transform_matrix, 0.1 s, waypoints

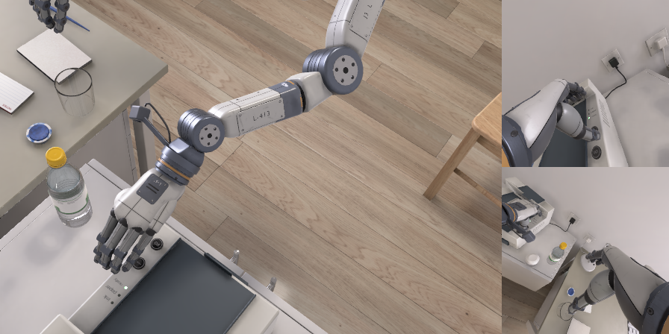R 511 -100 384, 0 0 -100, 100 0 0, 96, tips 15 -12 123, 21 106 124, 4 106 125, -13 107 122, -28 104 102. L 716 151 179, 42 -1 -91, -91 -4 -42, 82, tips 15 1 125, 21 -95 126, 4 -95 126, -12 -96 122, -27 -93 108. Camera 960 503 1077, -46 -26 -85, -60 79 8
right matrix: 0.000 1.000 0.000 0.511 1.000 0.000 0.000 -0.100 0.000 0.000 -1.000 0.384; gripper: 0.096; thumb: 0.015 -0.012 0.123; index: 0.021 0.106 0.124; middle: 0.004 0.106 0.125; ring: -0.013 0.107 0.122; little: -0.028 0.104 0.102
left matrix: 0.033 -0.906 0.423 0.716 -0.999 -0.043 -0.014 0.151 0.031 -0.422 -0.906 0.179; gripper: 0.082; thumb: 0.015 0.001 0.125; index: 0.021 -0.095 0.126; middle: 0.004 -0.095 0.126; ring: -0.012 -0.096 0.122; little: -0.027 -0.093 0.108

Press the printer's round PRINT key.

left matrix: 0.066 -0.846 0.528 0.740 -0.998 -0.062 0.025 0.173 0.011 -0.529 -0.849 0.179; thumb: 0.016 0.001 0.125; index: 0.022 -0.096 0.126; middle: 0.004 -0.096 0.126; little: -0.028 -0.096 0.107
